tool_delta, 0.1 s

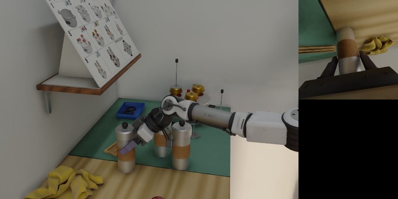R -82 542 907, -70 70 15, -20 1 -98, 67. Base. Camera 633, 0 38 92, 100 1 0

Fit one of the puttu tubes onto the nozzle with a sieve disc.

R500500500500500500453 B500500500
